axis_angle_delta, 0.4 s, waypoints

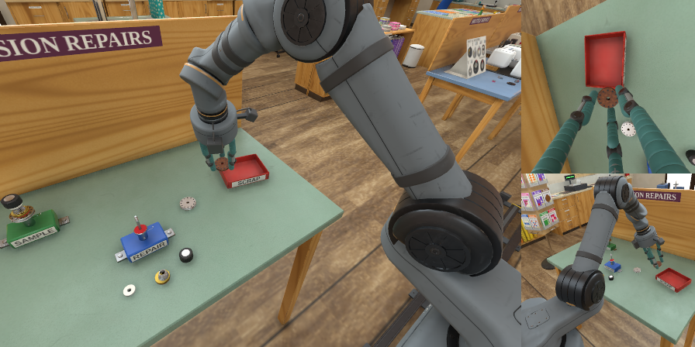R 697 20 957, 26 -23 -94, -85 -51 -11, 42. Base. Camera 200 292 1400, 58 -49 -65, -59 -80 7

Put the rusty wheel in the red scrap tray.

position: 1.7 -6.0 -2.2; rotation: 0.66 0.65 -0.39 19.4; gripper: 3.5
base: 0.0 0.0 0.0
